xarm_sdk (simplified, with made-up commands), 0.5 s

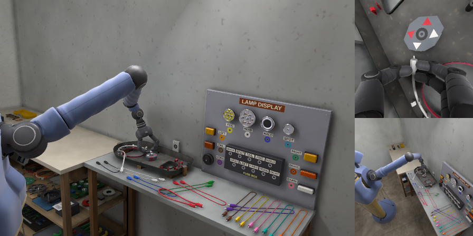R 635 -821 45, -13 -32 -94, -14 94 -30, 4, tips 0 -15 159, 15 13 160, -15 12 160. Base. Camera -1272 -597 832, 94 -19 -28, -19 -98 4
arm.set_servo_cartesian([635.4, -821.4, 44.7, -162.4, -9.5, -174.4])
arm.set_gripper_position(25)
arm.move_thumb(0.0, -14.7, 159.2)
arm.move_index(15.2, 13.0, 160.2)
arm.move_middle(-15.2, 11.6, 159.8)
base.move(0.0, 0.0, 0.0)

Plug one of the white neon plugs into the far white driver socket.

arm.set_servo_cartesian([630.3, -818.0, 41.4, -164.3, -0.1, -173.4])
arm.set_gripper_position(0)
arm.move_thumb(0.0, 1.4, 149.9)
arm.move_index(15.2, -3.3, 150.0)
arm.move_middle(-15.2, -2.5, 150.5)
base.move(0.1, 0.1, 0.1)
